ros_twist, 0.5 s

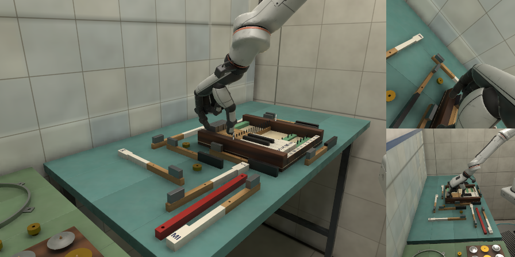R 601 -144 96, -10 -19 -98, 94 -35 -3, 44, tips 21 21 176, 21 111 178, 9 62 105, -14 57 94, -31 55 85. Base. Camera 341 605 350, 39 -86 -31, -91 -41 -1

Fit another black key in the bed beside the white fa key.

twist: {linear: {x: -0.001, y: 0.018, z: -0.047}, angular: {x: -0.06, y: -0.02, z: 0.00}}
gripper: {position: 0.044}
thumb: {thumb_x: 0.000, thumb_y: 0.000, thumb_z: 0.000}
index: {index_x: 0.000, index_y: 0.000, index_z: 0.000}
middle: {middle_x: 0.000, middle_y: 0.000, middle_z: 0.000}
ring: {ring_x: 0.000, ring_y: 0.000, ring_z: 0.000}
little: {little_x: 0.000, little_y: 0.000, little_z: 0.000}
cmd_vel: {linear: {x: 0.000, y: 0.000}, angular: {z: 0.000}}
